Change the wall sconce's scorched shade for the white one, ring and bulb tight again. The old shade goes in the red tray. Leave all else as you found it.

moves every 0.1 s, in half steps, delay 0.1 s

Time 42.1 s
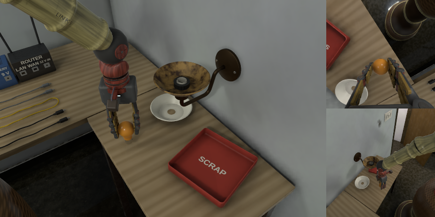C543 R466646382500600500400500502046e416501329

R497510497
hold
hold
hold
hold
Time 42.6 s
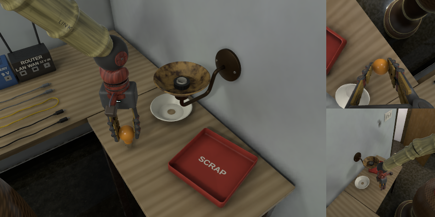C543 R466648382500600500400500505046e416502329

hold
R500496500
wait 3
R499498497
R499502497
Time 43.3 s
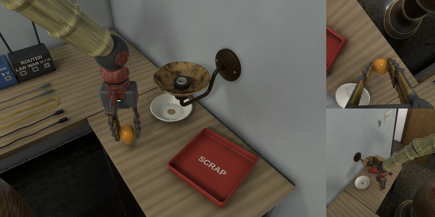C543 R466648383500600500400500505046e416502329

R499506497
R499504497
R499502497
R497502497
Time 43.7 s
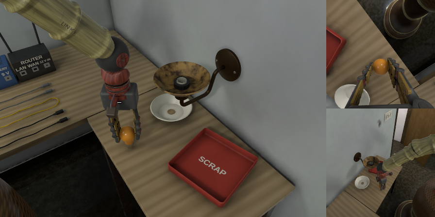C543 R466649383500600500400500505046e417503330

R497504497
R499496497
hold
hold
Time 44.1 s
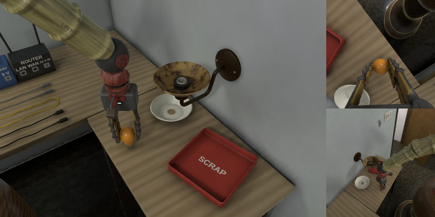C543 R466650382500600500400500505046e417503330

hold
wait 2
R499496497500500500516
hold
hold
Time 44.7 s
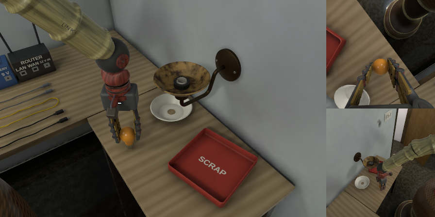C543 R466650382500600500400500505046e417503330

hold
hold
hold
hold
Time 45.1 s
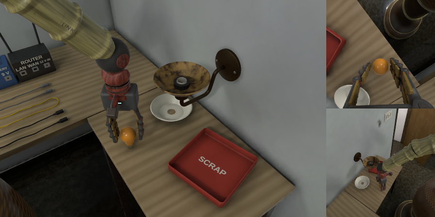C543 R466649382500600500400500505062e417503330

hold
hold
hold
hold
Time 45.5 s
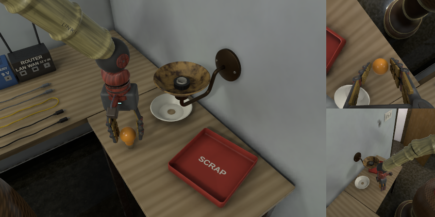C543 R466650382500600500400500505062e417503330

hold
hold
hold
hold
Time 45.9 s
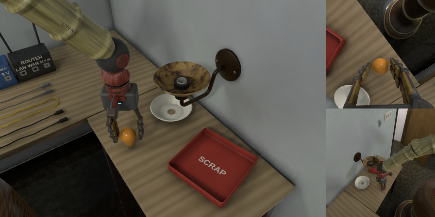C543 R466650382500600500400500505062e417503330

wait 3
R497484497500510500500
R497468497500518500500
R500450500500526500500
R503440499500532500491
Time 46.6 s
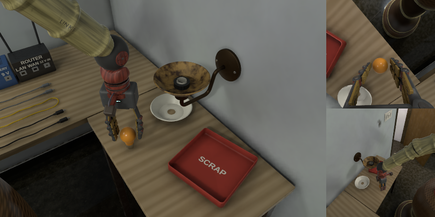C543 R466645382500600500401500514062e415500328

R507436499500536500500
R511436500500538500500
R514436502500538500500
R519434502499536502500
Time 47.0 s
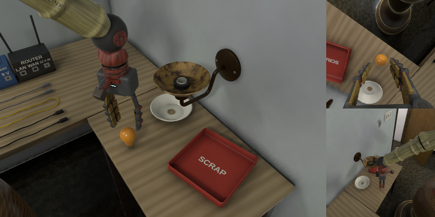C543 R468634383500600500407500537060e413495325

R521434502499536502500
R523434503500536500500
R522434501500536500500
R522434501500538500500
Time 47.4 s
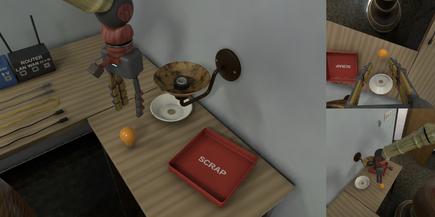C543 R473618384500600500423500564053e411488322

R523436503498538499500e503490497
R523438503498536499500e506494501
R527440503499536502500e510494502
R533444503500536500500e515494504
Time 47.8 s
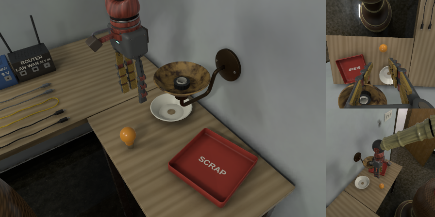C543 R478605385500600500445500583053e411485320

R540452504500536500500e521500511
R548458505500536500500
R561468509500536500500
R574480510500538500500
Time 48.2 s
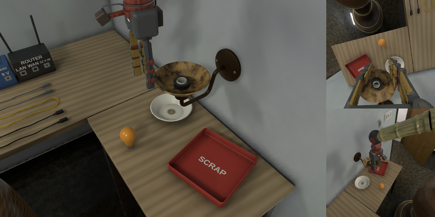C543 R488595386500600500470500595053e417485322

R582492511500538500500
R579502510500536500500
R554516506501534498500
R530524502499532497500
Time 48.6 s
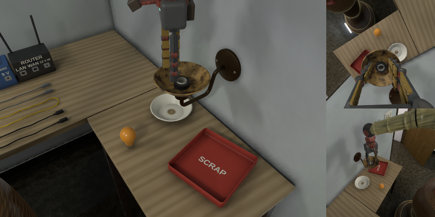C543 R504595389498600500495500600053e426489327

R508524497499524497500
R499516497501516498500
R497508497501508498500
hold
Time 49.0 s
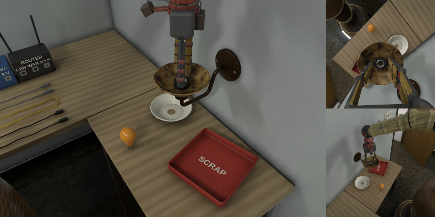C543 R508600389499600500514500599053e430492329

hold
hold
R496498498
R496504498
R497508497
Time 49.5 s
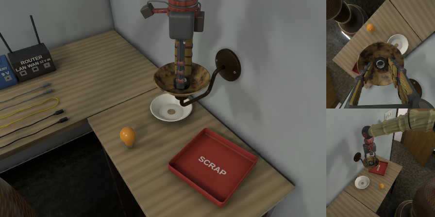C543 R508601389500600500515500599053e430493329

R499508497
R499506497
R499506497
R497506497
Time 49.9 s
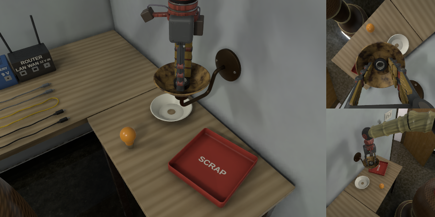C543 R508603389500600500515500599053e430493330

R497504497
R499500497
R499496497
hold
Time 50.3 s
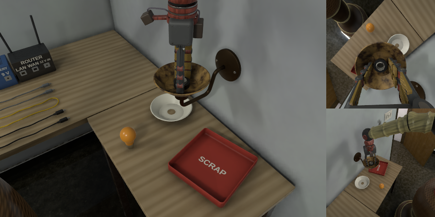C543 R508605389500600500515500599053e431494330

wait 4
R497494497
R497492497500508500500
R499492497500540500500
R499496497500572500500
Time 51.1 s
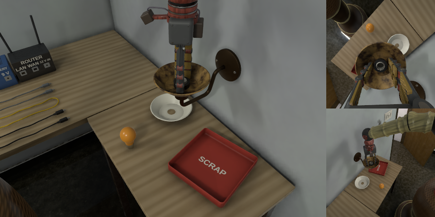C543 R508604389500600500517500599053e430494330

R499498497500588500500
R497498497500592500500
R497496497500592500500
R499496497500592500500
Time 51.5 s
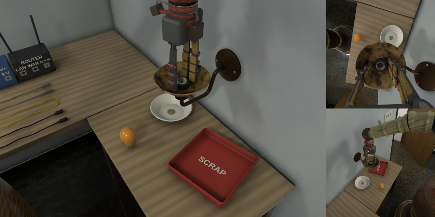C543 R508604389500600500576500564053e431493330

R499494497500592500500
R499496497497592501500
R499496497497592501500
R498498499500592500500
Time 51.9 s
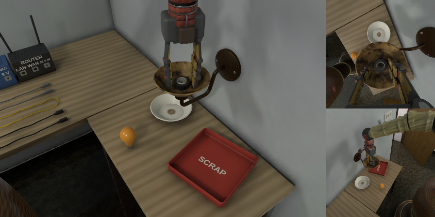C543 R508604389500600500600500509053e431493330

R497498497500592500500
R497496497500586500500
R497496497500554500500
hold
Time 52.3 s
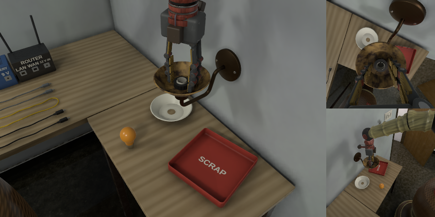C543 R508604389499600500583501444053e431492330

hold
R499496497500500500483
hold
hold
hold
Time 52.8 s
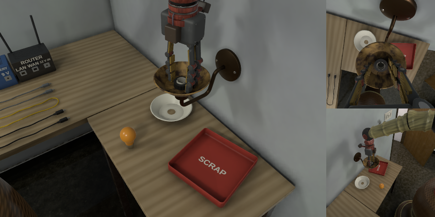C543 R508604389499600500578501437053e431492330

hold
hold
hold
hold
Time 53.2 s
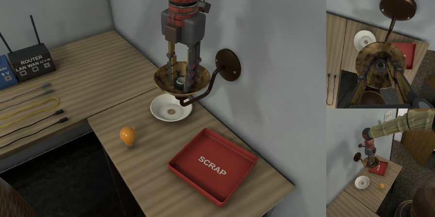C543 R508604389499600500578501437043e431492330

R496496498500500500492
hold
R496496498500492500500
R496496498501454498500
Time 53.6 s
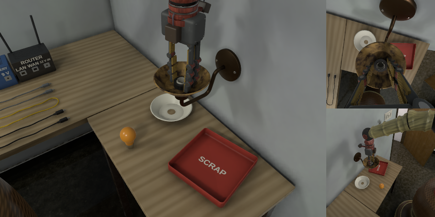C543 R508604389499600500578501437042e431492330

R496496498501412498500
R496496498503394499504
R496496498503390499500
R496496498503388499500
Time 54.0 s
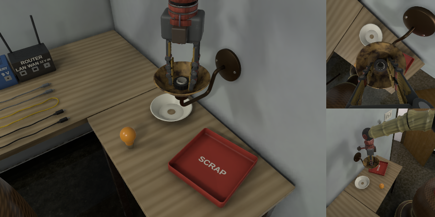C543 R508604389500600500599500486042e431492330

R496496498503388499500
R496496498503390499500
R496496498503390499500
R496496498503390499500
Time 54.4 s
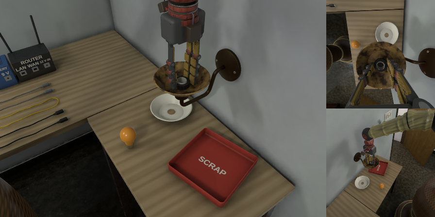C543 R508604389500600500577500564042e431491330

R496496498504388500500
R496496498504388502500
R496496498504390502500
R496496498504390502500
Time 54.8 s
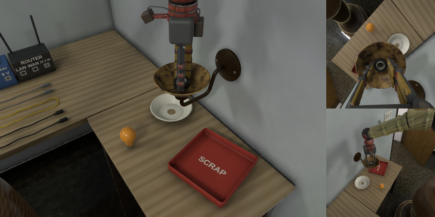C543 R508604389500600499505501600042e431491331

R496496498504390502500
R496496498504390502500
R497496497504388502500
R497496497504388502500
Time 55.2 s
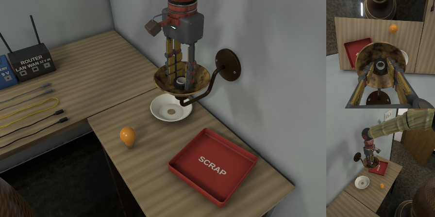C543 R508604389501600499430501572042e431490331

R497496497503390503500
R497496497501392503500
R497496497501390503500
R497496497501390503500
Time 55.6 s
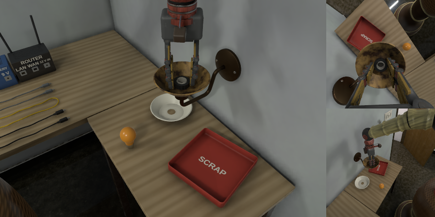C543 R508604389501600500400501496042e431489330

R497496497501390503500
R497496497502390501500
R497496497502390501500
R496496498500390500500
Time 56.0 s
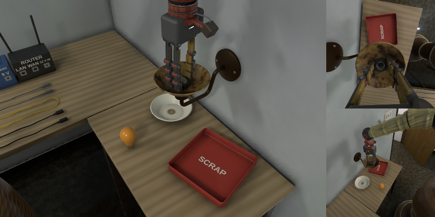C543 R508603389500600501436500424042e432489330

R496496498500390500500
R497496497502390501500
R497496497503398499500
R497496497503438499500
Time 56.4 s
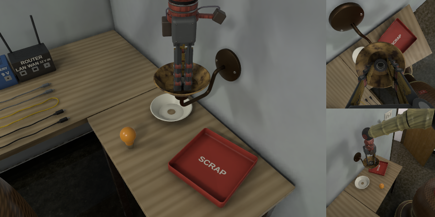C543 R508603389500600500513500401042e432489331

R497496497502478501500
hold
hold
R497496497502500501511
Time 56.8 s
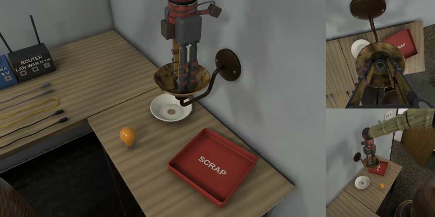C543 R508603389500600500540500409042e432489331

hold
hold
hold
hold
R500496500
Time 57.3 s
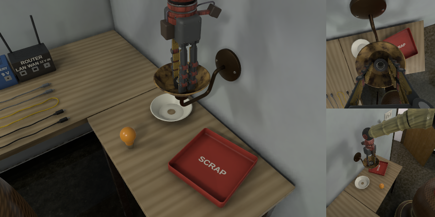C543 R508603389500600500541500409053e432488331

R500496500500508500500
R499496497500546500500
R499496497500586500500
R499496497498604499500
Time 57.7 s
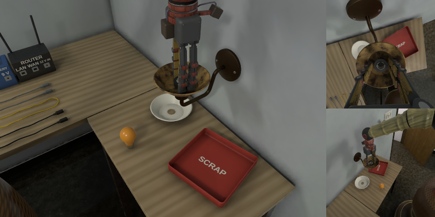C543 R508603389500600500527500404053e432489331

R497496497497606501500
R497496497500606500500
R499496497500606500500
R499496497500606500500
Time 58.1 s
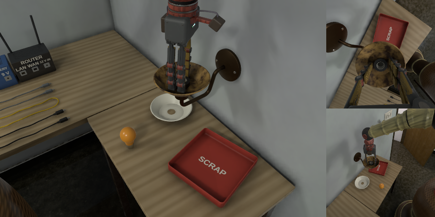C543 R508603389500600500450500413053e432488331

R499496497497608501500
R499496497497608501500
R499496497498606499500
R497498497500606500500
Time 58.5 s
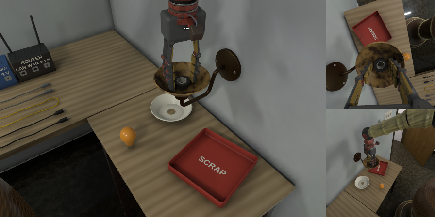C543 R508603389500600500403500477053e432488331

R497496497500606500500
R497496497500606500500
R499496497500606500500
R499496497497608501500
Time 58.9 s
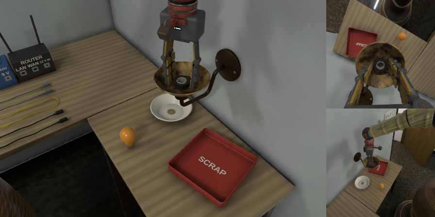C543 R508603389500600500416500554053e432487331

R499496497497608501500
R499498497500606500500
R497496497500606500500
R497496497500606500500
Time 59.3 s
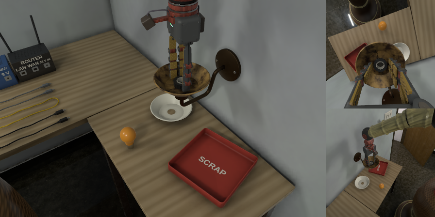C543 R508603389500600500481500598053e433487331

R499496497500606500500
R499496497500608500500
R499496497497600501500
R497496497499562502500
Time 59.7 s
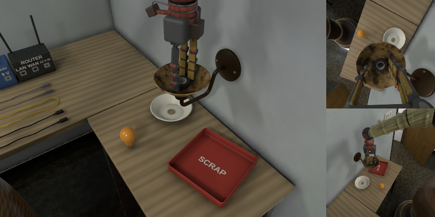C543 R508603389500600500558500581053e433487331

R498496499
R499494497501502498500
R499496497501500498482
R497496497500500500500
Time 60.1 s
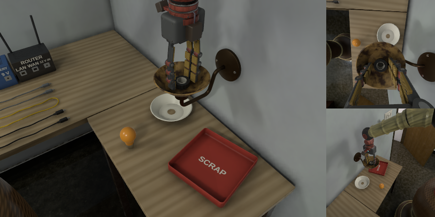C543 R508603389500600500578500562053e433487331

hold
hold
hold
hold
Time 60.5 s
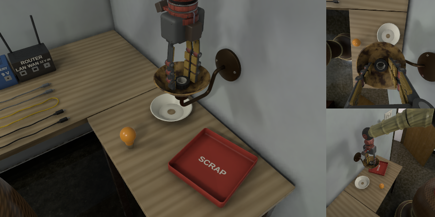C543 R508603389499600500578500562050e433487331

hold
hold
hold
hold
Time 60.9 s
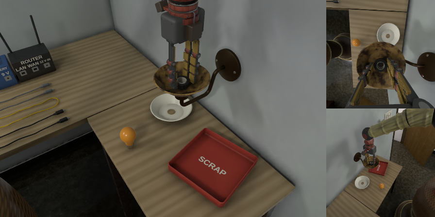C543 R508603389500600500578500562043e433487331

R499496497500492500500
R499496497501454498500
R499496497503414499500
R499496497503398499500
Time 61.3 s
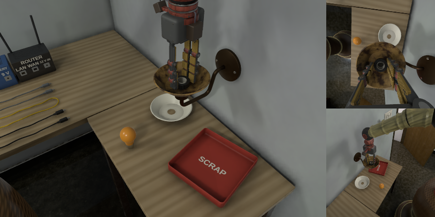C543 R508603389500600500568500573042e433487331

R499496497503394499500
R499496497503392499500
R499496497504394500500
R498496499504394500500
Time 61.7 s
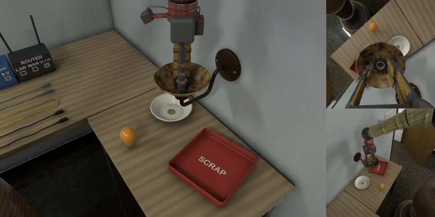C543 R508603389500600499496501600042e433486332

R498496499504394500500
R498496499504392502500
R498496499504392502500
R498496499504394502500
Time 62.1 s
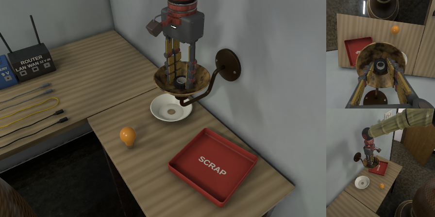C543 R508603389500600499425501566042e433486332

R498496499504394502500
R498496499503394503500
R496496498501394503500
R496496498502392501500
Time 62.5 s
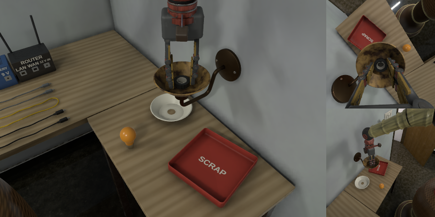C543 R508603389501600500400501491042e433486332

R496496498502392501500
R496496498502394501500
R496496498502394501500
R496496498502394501500
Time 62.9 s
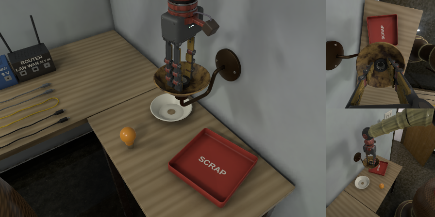C543 R508603389500600500438500422042e433485332

R496496498502392501500
R496496498502392501500
R496496498502400501500
R497496497502438501500
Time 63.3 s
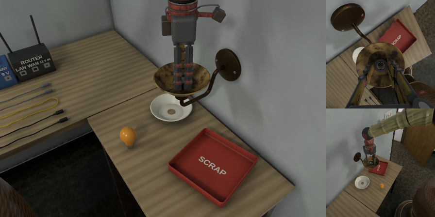C543 R508603389500600500514500401042e433485332

hold
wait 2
R497496497502500501511
hold
hold
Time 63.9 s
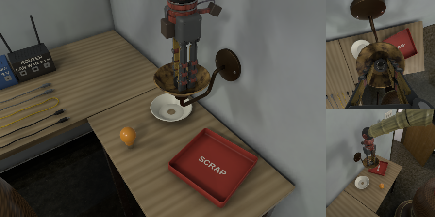C543 R508603389501600500540499408042e433485332

hold
hold
hold
hold
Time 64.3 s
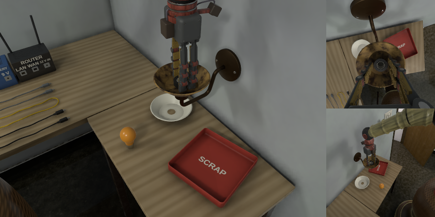C543 R508603389500600500540500408054e433485331

hold
R498496499500524500500
R499496497499566502500
R497496497499596502500
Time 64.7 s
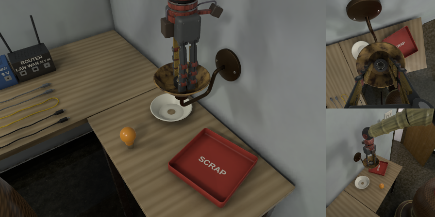C543 R508603389500600500527500404053e433485332

R499496497500606500500
R499496497498606499500
R499496497498606499500
R498496499498606499500
